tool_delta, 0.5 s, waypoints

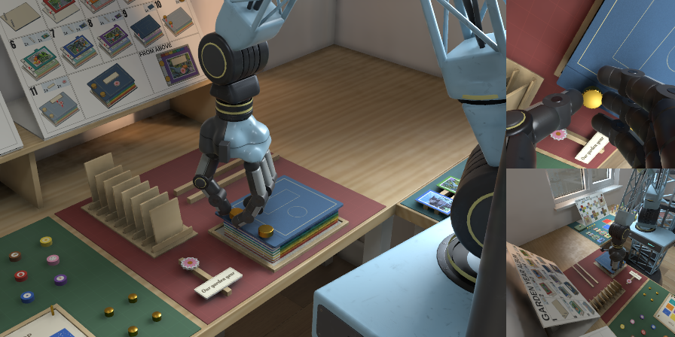R -31 675 1032, 0 100 -1, 97 0 -26, 19, tips 0 -20 175, 30 15 177, 0 22 179, -30 13 177. Camera 747, 0 50 86, 100 0 0

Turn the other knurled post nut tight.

R501500500500500528485t500505498i500500500m500491497r500500500
